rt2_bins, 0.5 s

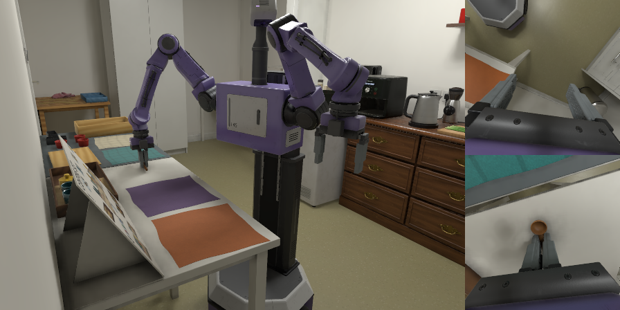R 341 -403 15, 4 11 -99, -92 38 0, 9. L 349 477 234, 0 0 -100, 0 100 0, 94. Base. Camera 1108 788 503, -72 -63 -31, -66 75 1

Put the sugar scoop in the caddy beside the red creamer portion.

0 133 128 157 115 151 179 255 128 128 128 128 128 128 0 128 128 128
